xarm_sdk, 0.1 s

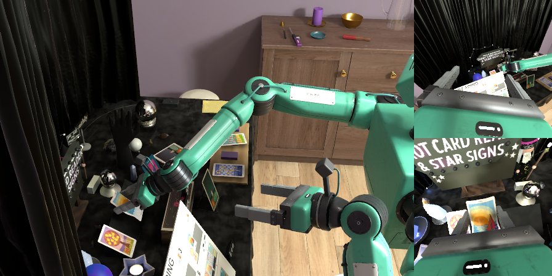R 873 -4 860, 82 0 -57, 0 -100 0, 61. L 493 338 1214, 90 -38 -22, -43 -86 -28, 110. Base. Camera 531 1035 1857, 6 -81 -58, -100 -8 0
right.set_servo_cartesian([872.7, -3.9, 859.8, 179.8, -55.5, 0.0])
right.set_gripper_position(475)
left.set_servo_cartesian([492.6, 338.5, 1214.5, -127.7, -69.1, -76.9])
left.set_gripper_position(850)
base.move(0.0, 0.0, 0.0)

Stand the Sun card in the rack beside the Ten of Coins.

right.set_servo_cartesian([880.2, 14.8, 853.8, 179.3, -58.3, 0.4])
right.set_gripper_position(471)
left.set_servo_cartesian([492.4, 338.5, 1214.5, -127.4, -69.1, -77.3])
